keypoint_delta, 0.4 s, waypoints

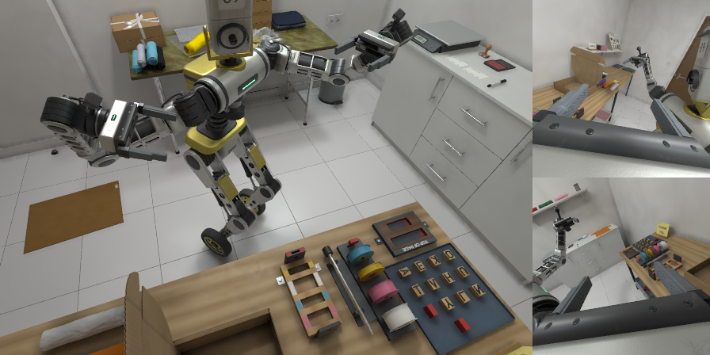R -220 425 495, 96 29 4, 1 13 -99, 110. L 254 378 779, -78 7 -63, -63 -2 78, 110. Base. Camera 854, 1 75 66, 100 -1 0

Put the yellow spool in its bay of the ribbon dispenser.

R500500500500500500500500500 L500500499 B556494371
